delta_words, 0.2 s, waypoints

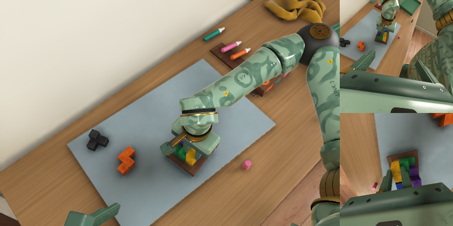R 50 743 328, 0 100 0, -77 0 63, 23. L -56 501 81, 51 67 54, 79 -11 -60, 110. Base. Camera 848, -1 86 52, 100 2 0

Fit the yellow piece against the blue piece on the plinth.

R down 8 away 2 tipaway 0 close 2 L right 0 B500500500
